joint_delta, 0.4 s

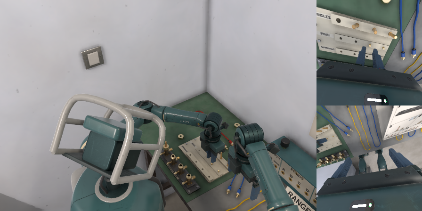R joints 99 22 -74 98 -78 108 -101, 413 -51 267, 0 0 -100, 0 -100 0, 110. L joints 67 46 -70 98 -105 96 -126, 474 228 58, -1 0 -100, 10 -99 0, 20. Torso joints 351. Base. Camera -5 -517 1096, 26 73 -64, 92 -39 -8

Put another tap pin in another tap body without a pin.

L491494495490488486496500
